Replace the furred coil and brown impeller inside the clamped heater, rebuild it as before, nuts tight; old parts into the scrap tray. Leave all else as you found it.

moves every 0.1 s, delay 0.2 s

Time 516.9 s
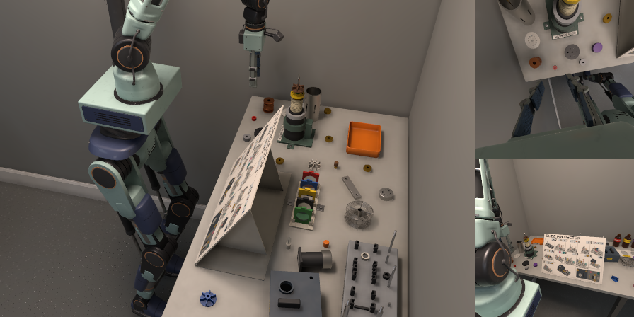C541 R514727616501600500483501401056e467597576

R522460485499491501500
R532471478500491500500
R540484472500492500500
R543493469500492500500
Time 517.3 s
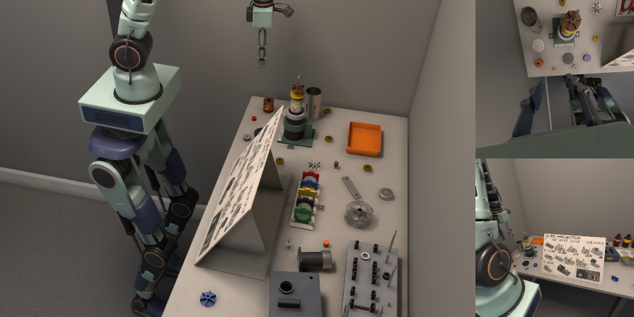C541 R523706610501600500498500400056e458592571

R544499469500493500500
R543502470500493500500
R533510477499493500500
R523519484499494499500
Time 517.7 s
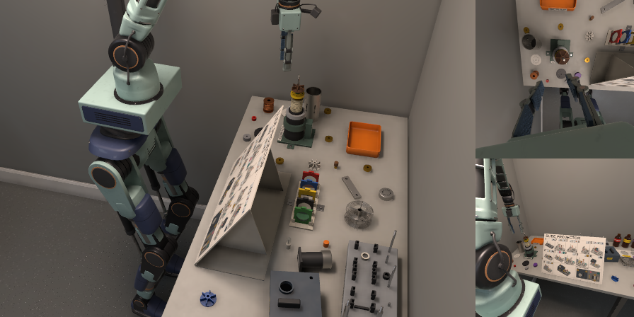C541 R542705596500600501510501400056e469598565

R512526492500495499500
R503528497500496499500
R499524500
R499519501
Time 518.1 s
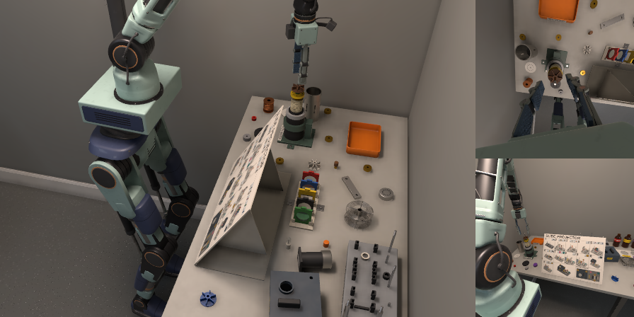C541 R548713592499600500517501401056e476602563

R500514501
R500511500
R500506500
hold
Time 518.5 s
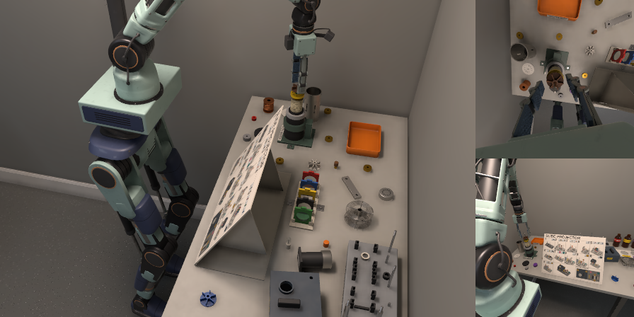C541 R548721592500600500518500402056e479605564

hold
R500500501500500500460
R500500500500500500460
R500500500500500500460
R500500500500500500460
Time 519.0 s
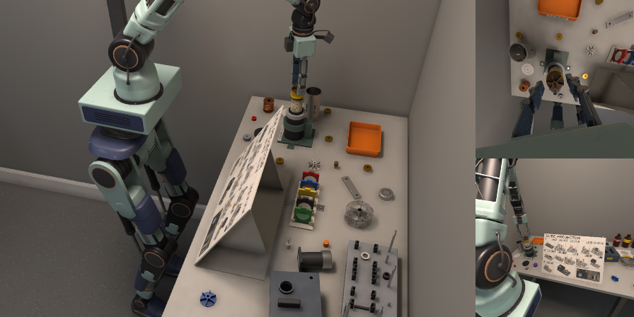C541 R548722592500600500518500402055e480605564

R499500501500500500490
R499500501500500500490
R499500501500500500490
hold
